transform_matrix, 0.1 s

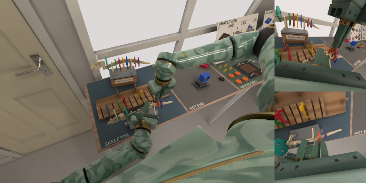R 356 -294 146, 0 0 -100, -9 -100 0, 5. L 365 -234 121, 77 -61 -15, -62 -78 0, 0. Base. Head -28 52. Camera 98 -35 644, 54 -29 -79, -48 -88 0
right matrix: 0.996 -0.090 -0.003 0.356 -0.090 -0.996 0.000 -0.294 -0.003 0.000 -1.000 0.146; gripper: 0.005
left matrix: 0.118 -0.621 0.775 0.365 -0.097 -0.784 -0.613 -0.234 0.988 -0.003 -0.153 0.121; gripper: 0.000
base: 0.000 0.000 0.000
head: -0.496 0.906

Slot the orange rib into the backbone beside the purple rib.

right matrix: 0.996 -0.091 -0.004 0.356 -0.091 -0.996 0.001 -0.295 -0.004 0.000 -1.000 0.136; gripper: 0.000
left matrix: 0.134 -0.622 0.771 0.365 -0.109 -0.783 -0.613 -0.234 0.985 -0.002 -0.173 0.113
